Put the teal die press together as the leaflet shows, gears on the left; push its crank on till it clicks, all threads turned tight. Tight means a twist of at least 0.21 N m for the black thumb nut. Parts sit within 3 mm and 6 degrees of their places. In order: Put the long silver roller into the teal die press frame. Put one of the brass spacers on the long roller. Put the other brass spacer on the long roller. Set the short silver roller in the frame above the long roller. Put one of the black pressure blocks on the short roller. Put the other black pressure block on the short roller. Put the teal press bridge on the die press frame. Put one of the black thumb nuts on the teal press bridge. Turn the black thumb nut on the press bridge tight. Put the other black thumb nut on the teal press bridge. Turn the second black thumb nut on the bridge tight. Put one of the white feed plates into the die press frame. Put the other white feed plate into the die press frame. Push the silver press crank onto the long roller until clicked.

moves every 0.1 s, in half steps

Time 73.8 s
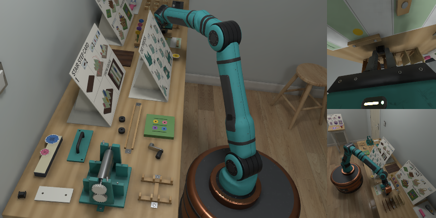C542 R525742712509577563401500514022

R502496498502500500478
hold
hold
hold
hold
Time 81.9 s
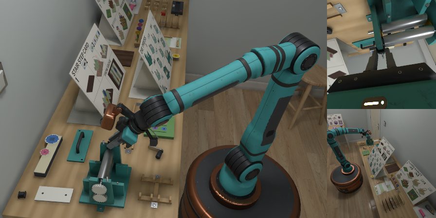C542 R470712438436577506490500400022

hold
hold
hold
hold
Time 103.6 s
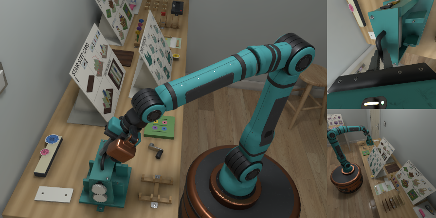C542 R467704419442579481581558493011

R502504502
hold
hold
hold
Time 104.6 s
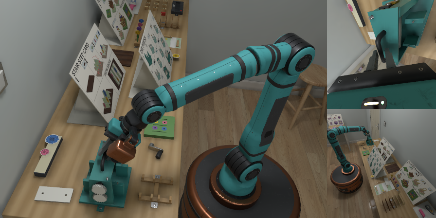C542 R467705419442579480581558493020

R515478507
R529462516500502498500
R537454535501510494500
R533464555503520490500
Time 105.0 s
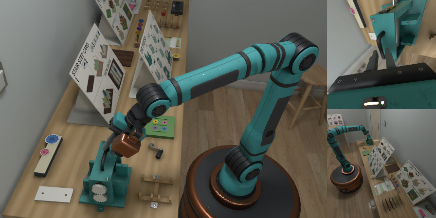C542 R471700422443580482582556491020

R521484570504530483500
R512498581503538479503
R508508584504540477500
R505512587503542477506
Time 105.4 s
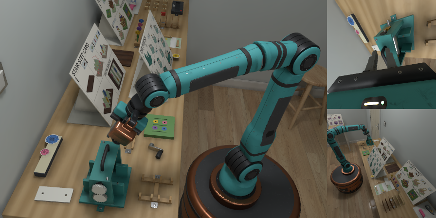C542 R473699435450587495584547474026

R505514586502542477500
R505516585501542477504
R507518583499542477500
R507522583498542477503
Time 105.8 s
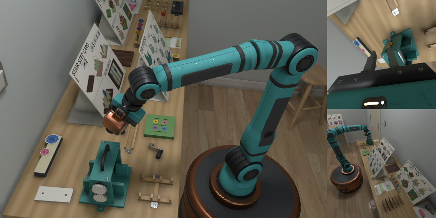C542 R474702449463593505581535454033

R507526582497542477500
R508528582495542477500
R507532580492542478500
R507534581491542479504
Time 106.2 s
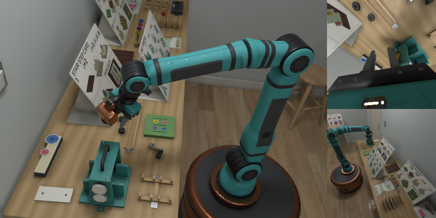C542 R475708463477597509571523434037

R506536580490542480500
R507538578490542479500
R507540576489542479500
R506542576488542480500
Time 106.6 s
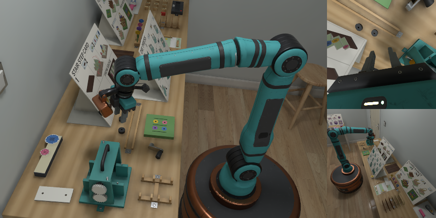C542 R475715476491599506554510417037

R506550572487538484500
R505558564488534485500
R504562543491524491500
R504558524
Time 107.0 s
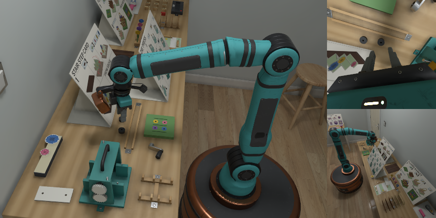C542 R476725486500600500538500408037

R503538508
R504518502500502500500
hold
hold
hold
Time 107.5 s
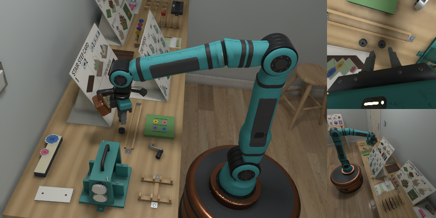C542 R476728487500600500537500407037

hold
R501498498
R501498496
hold
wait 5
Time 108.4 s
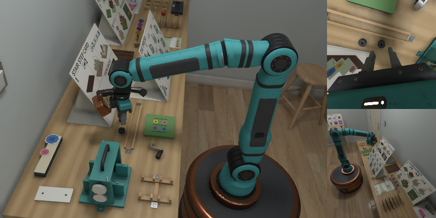C542 R476729486500600500537500407037

R502516501500498500500
R503536499500496500500
R501552498500494500500
R501556498500494500500
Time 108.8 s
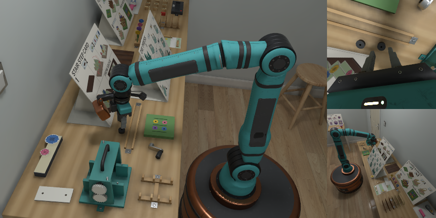C542 R476735486500600500539500408037

R503550499
R502544501
R503538499
R502534501
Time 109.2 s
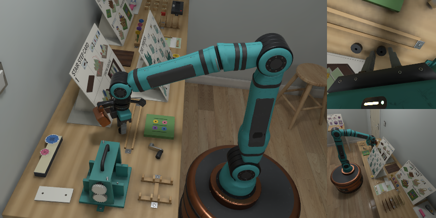C542 R476743486500600500540500408037

R503522499
hold
hold
hold
R500498500500500500463
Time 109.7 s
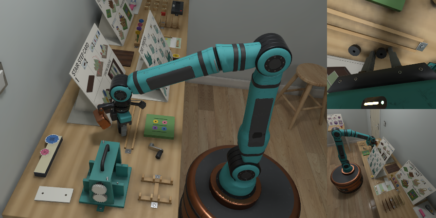C542 R476745486500600500540500408037

hold
hold
hold
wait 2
R489478506
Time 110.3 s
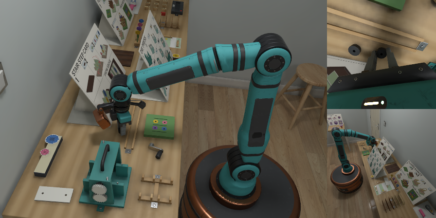C542 R476745486500600500540500408027

R475458513
R461436514501498503500
R460422502500494504500
R471410472500488509500
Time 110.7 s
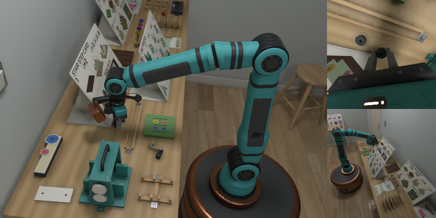C542 R470737488499600500541500409027

R485400441500484513500
R496396416501480516500
R500396408500478518500
R501400402499476518500
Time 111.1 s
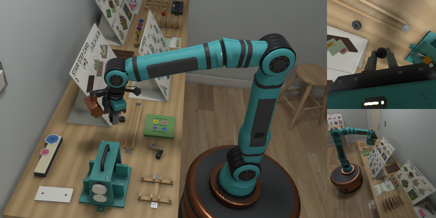C542 R468720477491600500551505414027

R503402400497476517500
R504408393499476513500
R505412390498474511500
R504422384498472509500
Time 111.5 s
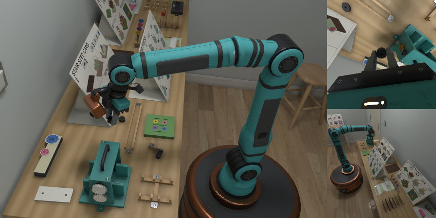C542 R468704459483598498562509422027

R506432380498470506500
R507444373499470502500
R508454370500468497500
R509470366503468492500
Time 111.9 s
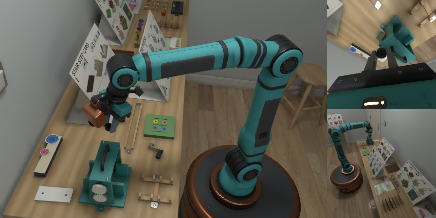C542 R469694438481598495575511434027

R511486365505468488500
R511504363506468482500
R513518367508468480500
R512536375509468480500
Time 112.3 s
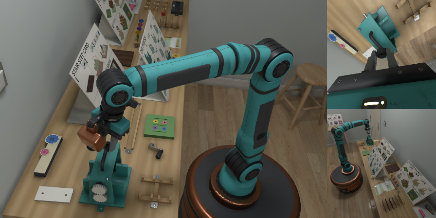C542 R471693415491599496586506450027

R511548392510472481500
R509556426506482486500
R506554460503490492500
R503538488
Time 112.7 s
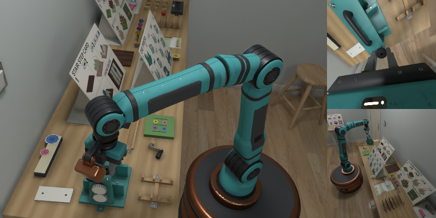C542 R472702400500600500592500461027

hold
hold
hold
hold
hold
